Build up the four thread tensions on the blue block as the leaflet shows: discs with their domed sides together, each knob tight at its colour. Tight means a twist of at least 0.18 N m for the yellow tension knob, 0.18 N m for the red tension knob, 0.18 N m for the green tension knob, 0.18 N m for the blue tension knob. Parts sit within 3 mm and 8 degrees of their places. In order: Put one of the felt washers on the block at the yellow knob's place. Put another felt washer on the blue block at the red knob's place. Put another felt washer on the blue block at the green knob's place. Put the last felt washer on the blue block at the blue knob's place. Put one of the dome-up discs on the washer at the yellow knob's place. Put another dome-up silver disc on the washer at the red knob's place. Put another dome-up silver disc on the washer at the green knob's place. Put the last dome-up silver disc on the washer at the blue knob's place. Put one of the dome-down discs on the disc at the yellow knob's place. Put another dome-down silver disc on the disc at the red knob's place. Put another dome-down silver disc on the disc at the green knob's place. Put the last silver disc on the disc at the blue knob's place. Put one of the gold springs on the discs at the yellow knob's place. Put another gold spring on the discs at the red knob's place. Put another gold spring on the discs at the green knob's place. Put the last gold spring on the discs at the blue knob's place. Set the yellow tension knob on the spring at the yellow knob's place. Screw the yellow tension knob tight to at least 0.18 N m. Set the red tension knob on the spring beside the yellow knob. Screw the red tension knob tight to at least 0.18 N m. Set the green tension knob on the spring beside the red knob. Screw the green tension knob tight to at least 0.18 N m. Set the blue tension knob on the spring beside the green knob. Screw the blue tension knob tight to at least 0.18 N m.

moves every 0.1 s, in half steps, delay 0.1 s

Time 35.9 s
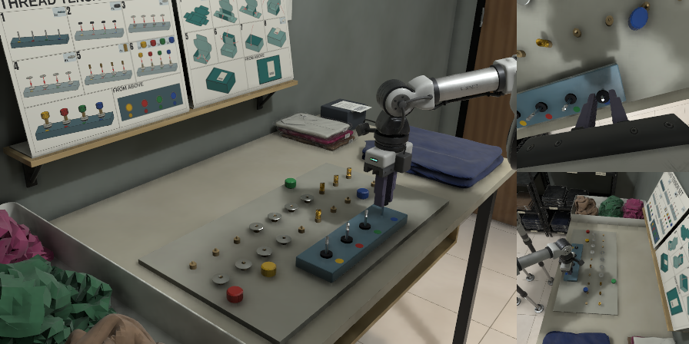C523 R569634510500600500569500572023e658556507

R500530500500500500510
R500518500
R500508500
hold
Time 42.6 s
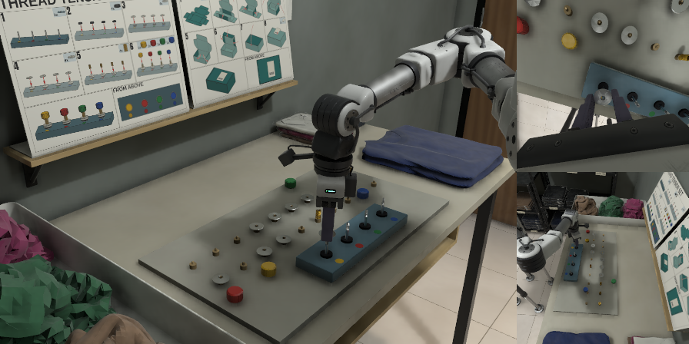C523 R534629469500600500513500599031e606553522

R500514500
R500520500
R500528500
R500536500
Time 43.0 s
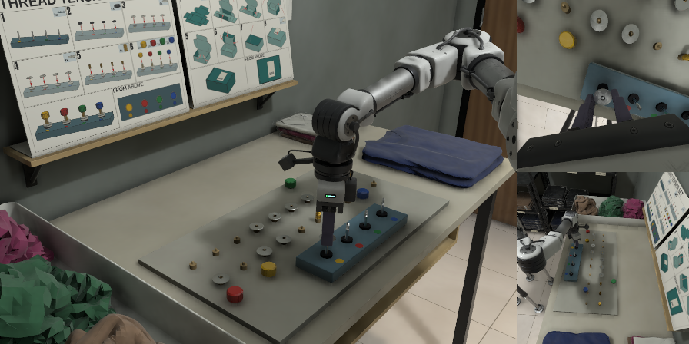C523 R534633469500600500513500599031e605555523

R498534499
R500526500500500500510
R500514500
R499506502
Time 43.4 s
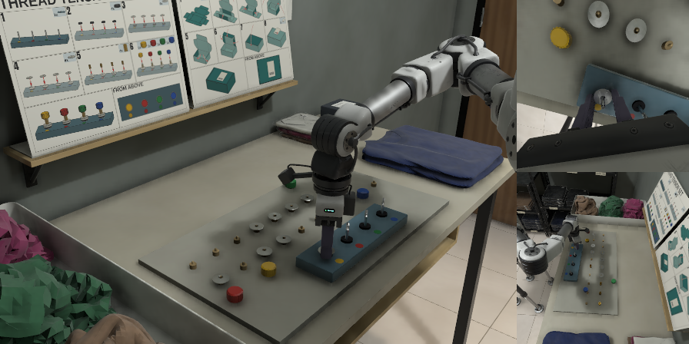C523 R534639469500600500513500599031e604558523

hold
R500502500
hold
hold
hold
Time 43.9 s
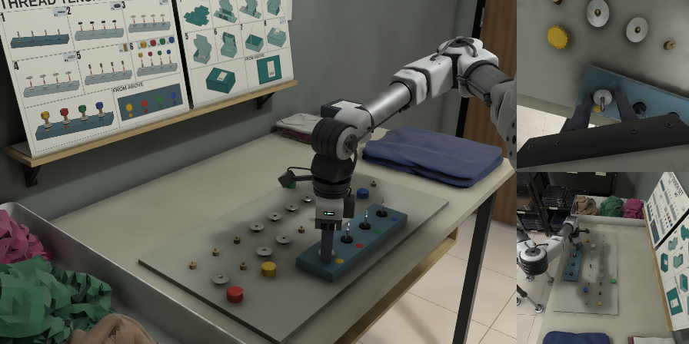C523 R534640469500600500513500599041e604559523

hold
R498486499
R492474498
R467476490
R440486482500500500505
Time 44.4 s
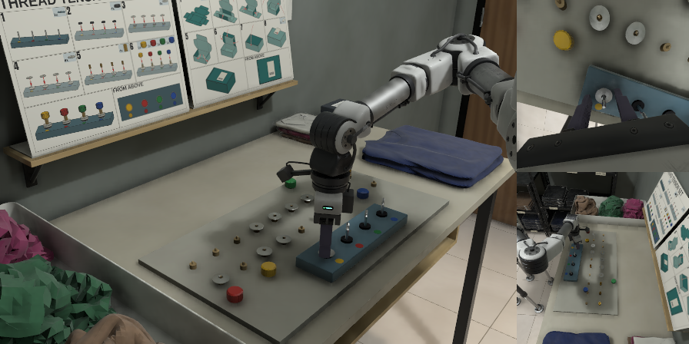C523 R531636468500600500513500599041e601557522

R415494476
R404498472
R400502470
R402504471
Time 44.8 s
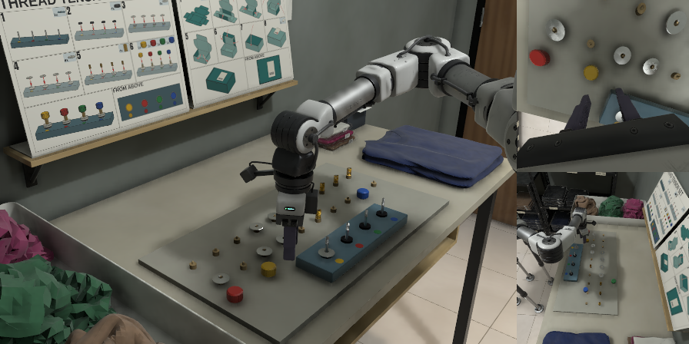C523 R512635462501600500513500599046e580558519

R403504474
R405506475499500502500
R417508477
R435510482
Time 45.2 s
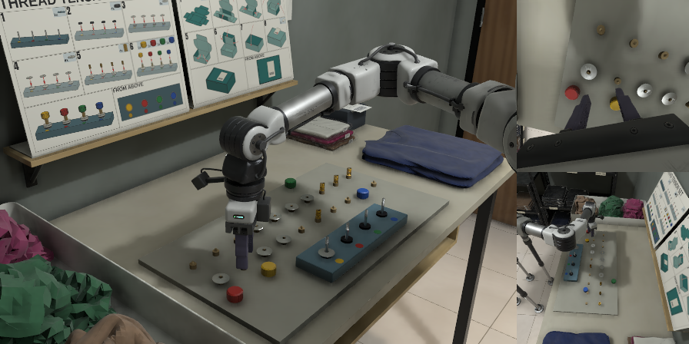C523 R492637457501600500514500599046e563561511

R456510488
R474510493
R488506496
hold
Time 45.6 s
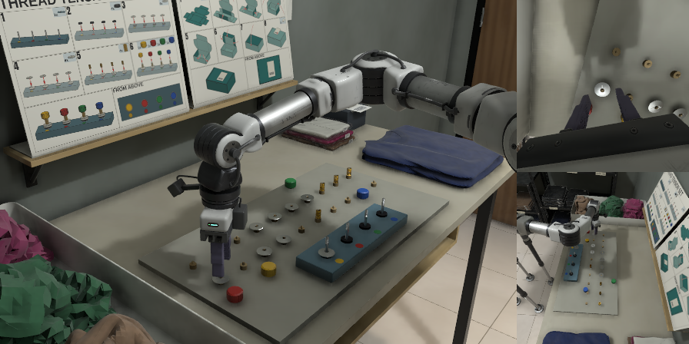C523 R485639455500600500513500599046e557563508

hold
R500514500
R500528500
R500532500
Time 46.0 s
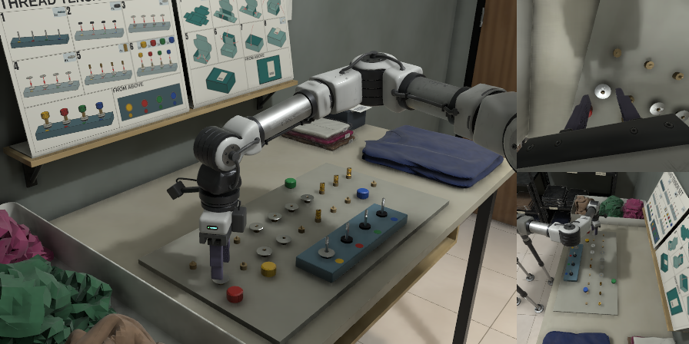C523 R485641455500600500513500599046e557563508

R500524500500500500481
R500514500
R500506500
hold
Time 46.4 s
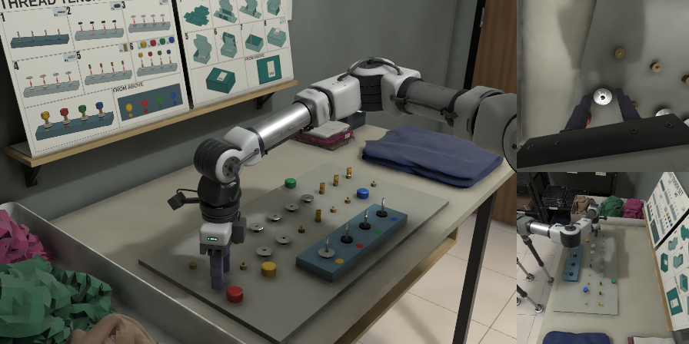C523 R485645455500600500513500599046e557566507

hold
R500500500
hold
R500500500500500500494
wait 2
R500486500500502500500
R507470504
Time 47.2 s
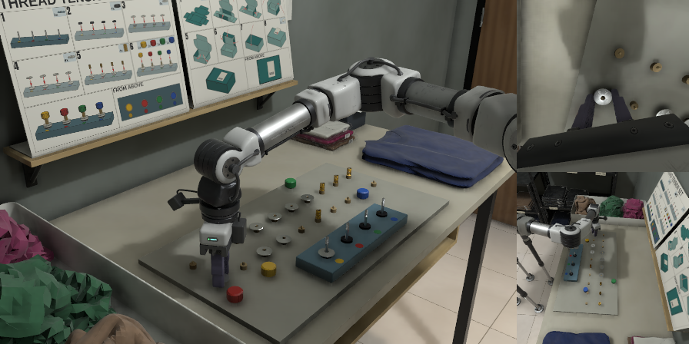C523 R485645455500600500513500599031e557566507

R531460514500504500500e534486522
R560460527500506500500e558482535
R582464538500506500500e578472541
R592470544501506498500
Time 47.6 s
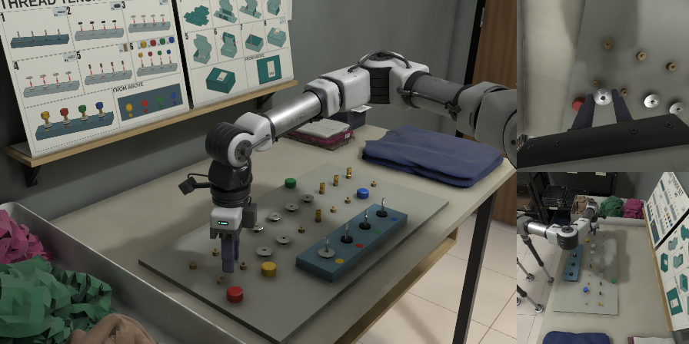C523 R492638458499600500517500599031e563563512

R598472545501506498500
R601474544498506499500
R600478546498506499500
R600480546501506498500
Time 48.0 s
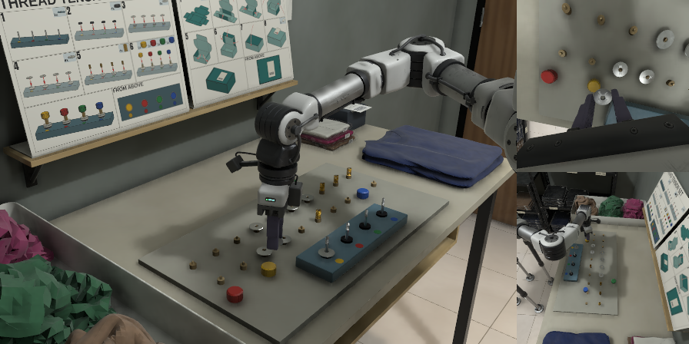C523 R515631468499600500522501598031e592556521

R600484546501506498500
R600488546501506498500
R590494540501506498500
R573498534501506498500
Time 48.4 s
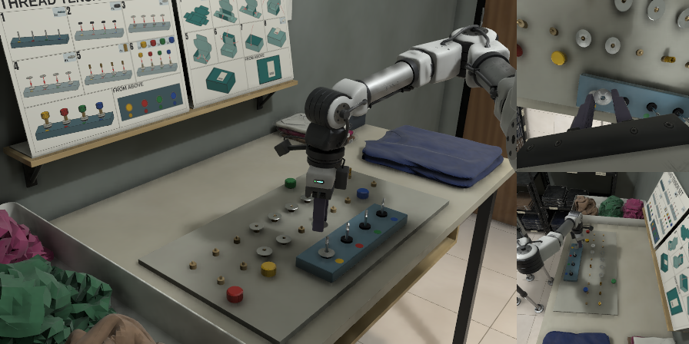C523 R534628477499600500525500597031e611552522

R547504522498506499500
R528510512
R512508506
hold
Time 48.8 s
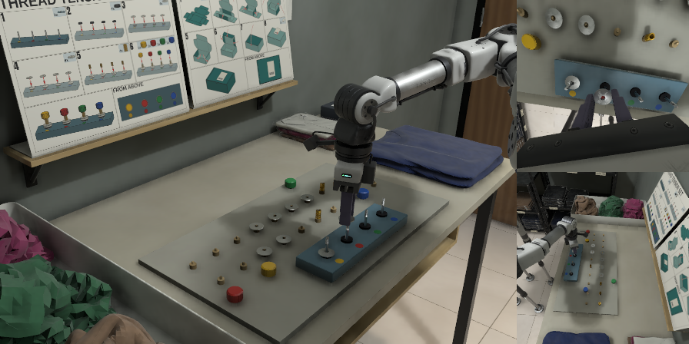C523 R546629482500600499529501596031e627552520

hold
hold
R500504500
R500510500
R498514499
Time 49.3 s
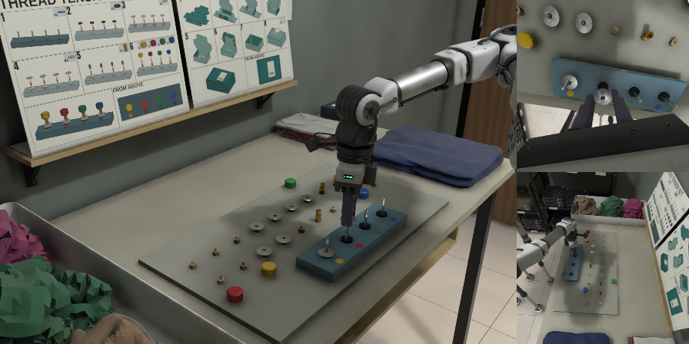C523 R546629482500600499529501596031e627552520

R498518499
R500528500
R500538500
R500534500
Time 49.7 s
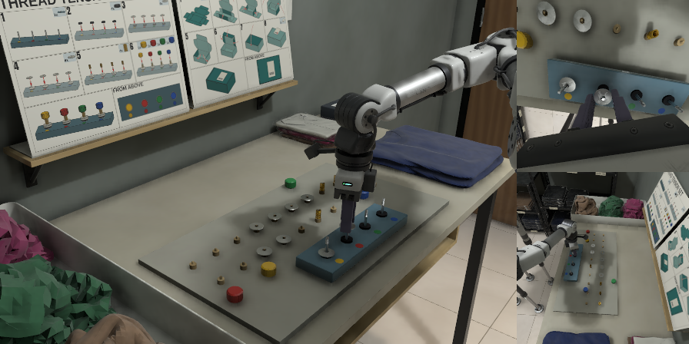C523 R546633482500600499529501596031e626554521

R500524500502500501510
R500514500
R500508500500500500500
hold
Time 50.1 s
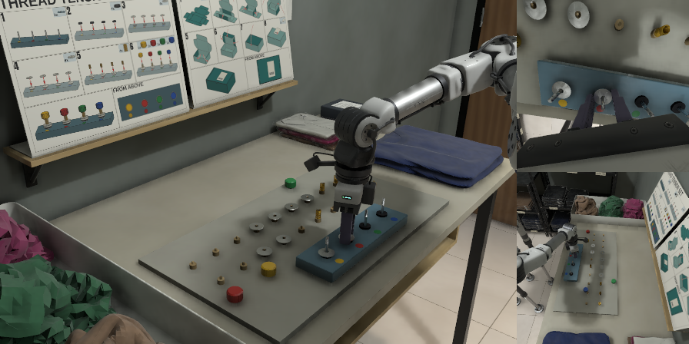C523 R546639482500600500529500596031e625557521

hold
hold
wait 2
R500486500
R492474498500498500500e496494500
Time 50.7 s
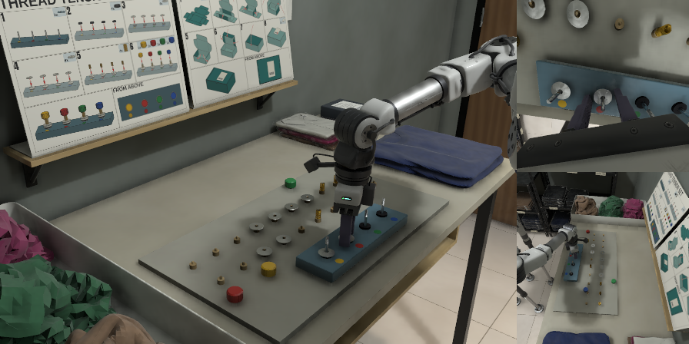C523 R546638482500600500529500596041e625557521

R465476498
R436488493500496500505
R410496491
R397500489500496500500
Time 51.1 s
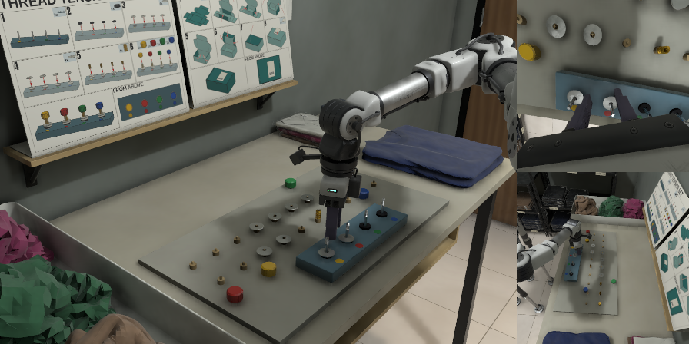C523 R536635481500600500527500596041e618557522

R396504488500496500500
R399506490500496500500
R412508492500496500500
R429510492499496502500
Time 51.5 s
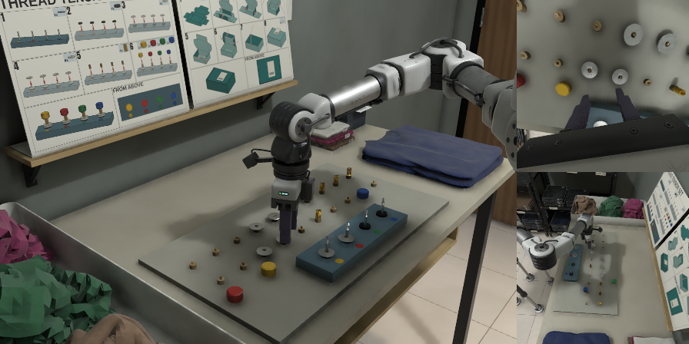C523 R512636479501600500524500597046e590560521

R453512496
R473510499502498501500
R488506501
hold
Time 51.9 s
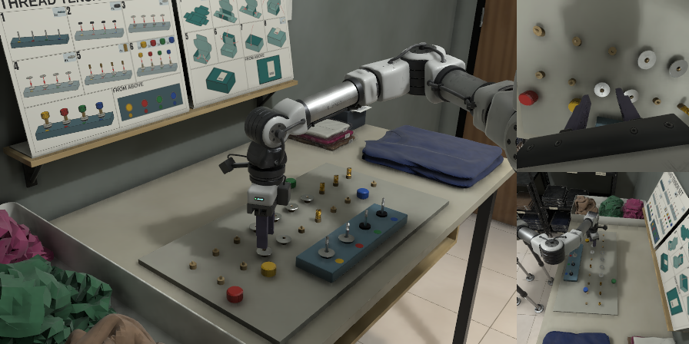C523 R505639478501600500522500598046e584561520

hold
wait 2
R500514500
R500528500
R500532500
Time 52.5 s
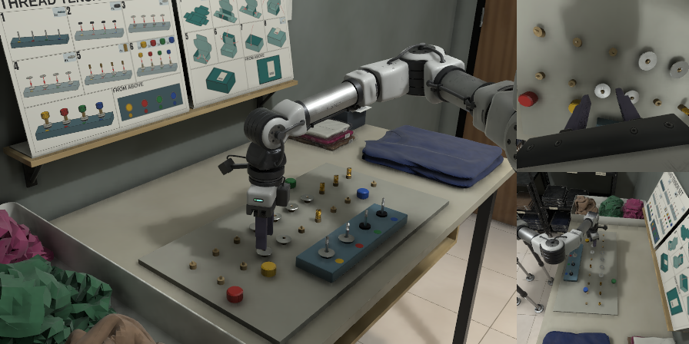C523 R505640478500600500522500597046e583562520

R501526498500500500481
R500514500
R500506500
R500502500
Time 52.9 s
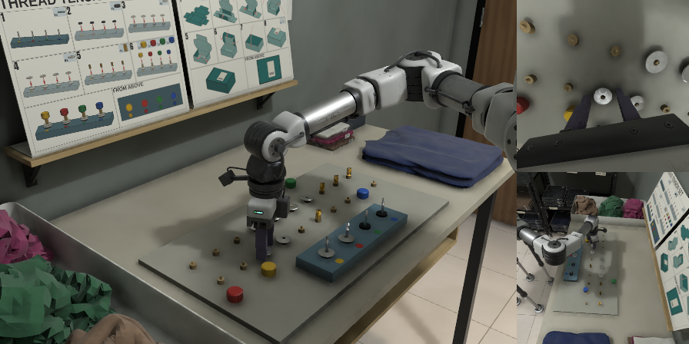C523 R505645478500600500522500597033e583565520

hold
hold
R500502500500500500494
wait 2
R500488500500502500500
R504476502500506500500
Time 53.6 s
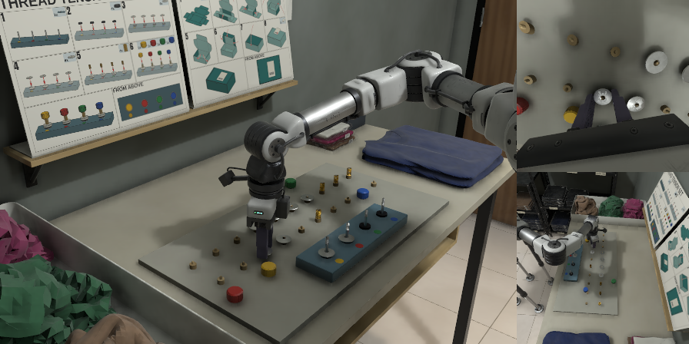C523 R505645478500600500522500597031e583565520

R523468508500508500500
R548468516500510500500e554486513
R569468523500512500500
R583470528498512499500
